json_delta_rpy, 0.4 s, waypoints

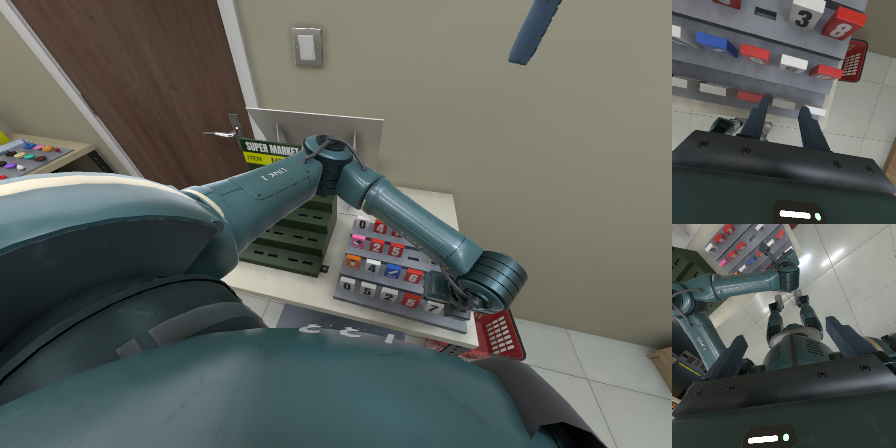R 288 -3 539, 0 0 -100, 0 -100 0, 110. L 399 -7 93, 31 10 -95, 36 -93 1, 43. Base. Head 37 47. Camera 93 48 559, 55 41 -73, 60 -80 0

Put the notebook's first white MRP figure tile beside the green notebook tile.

{"left": {"position": {"x": 0.9, "y": 0.1, "z": -33.0}, "rotation": {"roll": 0.7, "pitch": -0.1, "yaw": 0.0}}, "base": {"forward": 0.0, "left": -0.1, "turn_left": 0.0}, "head": {"pan": -0.1, "tilt": -0.1}}
